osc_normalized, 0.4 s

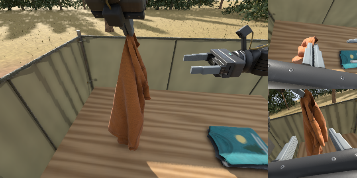R 505 -189 1211, 11 99 -9, 99 -11 0, 80. L 508 6 1308, 68 -20 -70, -28 -96 0, 3. Base. Head -1 36. Camera 138 -2 1380, 81 -1 -59, -2 -100 0

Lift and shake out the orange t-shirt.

[0.013, 0.104, -0.020, 0.000, 0.000, 0.000, -0.35, 0.000, 0.000, 0.000, 0.000, 0.000, 0.000, 0.97, 0.000, 0.000, 0.000, 0.000, 0.000]
